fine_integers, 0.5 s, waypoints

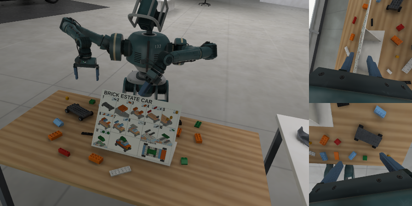R 333 -346 238, 0 0 -100, 0 -100 0, 110. L 557 -14 279, 33 -50 -80, -83 24 -50, 40. Base. Camera 1586 11 828, -86 4 -50, 0 100 7
33348,-34555,23774,-31415,-15,-2,11000,55733,-1375,27894,16552,-24712,9967,3966,0,0,0

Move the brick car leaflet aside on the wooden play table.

33359,-34563,23765,-31412,-14,1,11000,57291,-1874,25175,16549,-24722,9981,0,0,0,0
